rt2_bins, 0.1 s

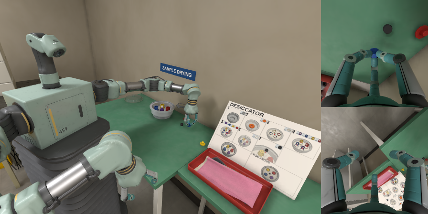R 489 -30 136, -1 39 -92, -1 92 39, 80, tips 0 -48 147, 41 24 147, -42 24 147. L 468 579 49, 0 0 -100, -64 77 0, 9, tips 0 13 146, 12 -7 146, -9 -6 146. Base. Camera 725 -332 616, -42 79 -44, 87 48 3

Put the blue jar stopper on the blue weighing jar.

0 128 128 128 128 128 128 111 128 128 128 128 128 128 128 128 128 128 128 134 128 128 128 254 128 128 128 128 128 128 128 128 128 128 128 128
